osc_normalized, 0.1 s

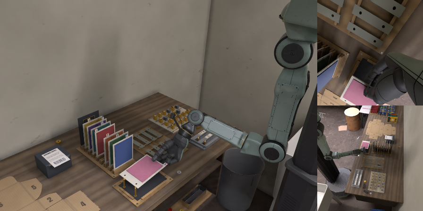R 378 353 82, -5 99 -15, 4 -15 -99, 0, tips 19 47 148, 31 66 150, 8 66 150, -14 51 67. Base. Camera -426 928 899, 71 -52 -48, -57 -82 3

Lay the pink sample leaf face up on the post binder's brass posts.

[0.003, 0.004, -0.013, 0.000, 0.000, 0.000, 1.00, 0.000, 0.000, 0.000, 0.000, 0.000, 0.000, 0.000, 0.000, 0.000, 0.000, 0.000, 0.000, 0.000, 0.000, 0.000]
